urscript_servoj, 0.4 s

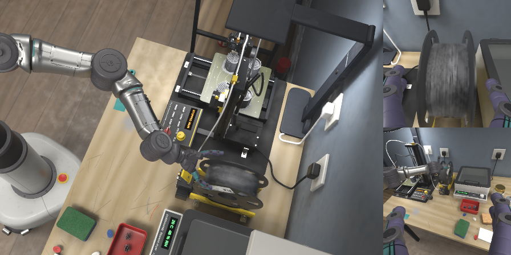R joints 148 49 71 134 102 20 -54, 256 9 475, 38 85 -36, 91 -42 -2, 83, tips 0 -50 96, 8 49 97, -8 49 97. L joints 56 64 117 67 18 51 -19, 447 529 217, 58 67 -47, 72 -69 -10, 83, tips 0 46 96, 8 -48 97, -8 -47 97. Torso joints 332. Camera 638 291 1198, -30 23 -93, 46 88 7
servoj([2.5760, 0.8546, 1.2342, 2.3428, 1.7865, 0.3431, -0.9511]) # right
rq_move(0) # right
set_thumb([0.000, -0.050, 0.096]) # right
set_index([0.008, 0.049, 0.097]) # right
set_middle([-0.008, 0.049, 0.097]) # right
servoj([0.9853, 1.1238, 2.0506, 1.1774, 0.3153, 0.8860, -0.3373]) # left
rq_move(2) # left
set_thumb([0.000, 0.046, 0.096]) # left
set_index([0.008, -0.048, 0.097]) # left
set_middle([-0.008, -0.047, 0.097]) # left
set_torso([0.332])

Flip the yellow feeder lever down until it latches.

servoj([0.9785, 1.1461, 2.0496, 1.2264, 0.3167, 0.9117, -0.3226]) # left
rq_move(7) # left
set_thumb([0.000, 0.047, 0.096]) # left
set_index([0.008, -0.046, 0.096]) # left
set_middle([-0.008, -0.046, 0.096]) # left
